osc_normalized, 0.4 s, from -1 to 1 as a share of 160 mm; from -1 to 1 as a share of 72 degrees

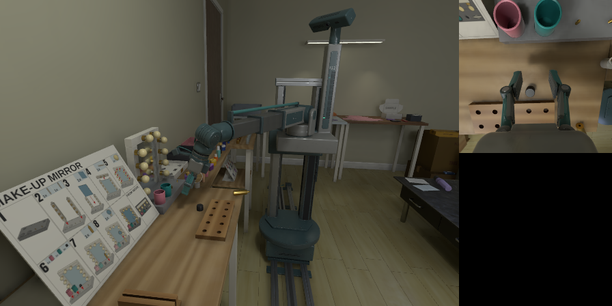R 776 -484 82, 0 -37 -93, -100 -1 0, 48. Base. Camera 1605 -189 492, -94 -15 -29, -16 99 1

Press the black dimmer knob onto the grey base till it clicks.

[0.070, 0.266, -0.066, 0.028, 0.001, -0.004, 0.24, 0.000, 0.000, 0.000]
